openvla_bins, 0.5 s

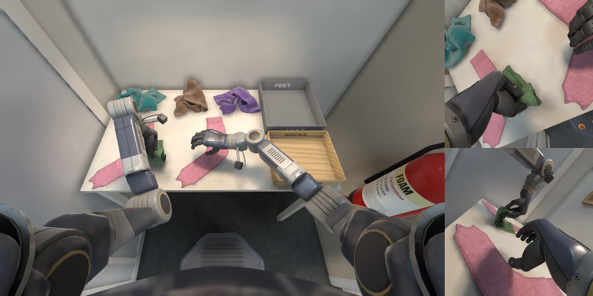R -89 7 753, -56 34 76, -80 -45 -39, 50, tips 15 14 125, 21 79 126, 4 79 125, -13 80 122, -27 82 110. L -277 22 732, 2 90 44, 3 44 -90, 6, tips 14 -30 126, 21 -49 125, 4 -53 124, -12 -49 122, -27 -49 109. Base. Head 0 58. Camera 1508, 0 -53 -85

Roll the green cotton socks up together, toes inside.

128 128 128 128 128 128 133 128 128 128 128 128 128 128 128 128 128 128 128 128 128 128 128 126 130 100 124 120 1 128 128 128 128 128 128 128 128 128 128 128 128 128 128 128 128 128 128 128 128
